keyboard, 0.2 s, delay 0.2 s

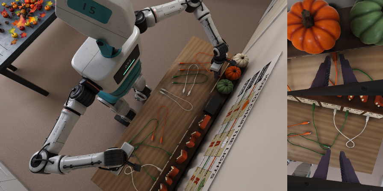R -151 892 -25, 5 100 -3, -54 0 -84, 26. L 411 1085 505, 21 97 -15, -58 -1 -82, 26. Base. Camera 1123, -8 94 32, 100 9 0

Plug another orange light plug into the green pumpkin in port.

L> a9 r20 s2 e1
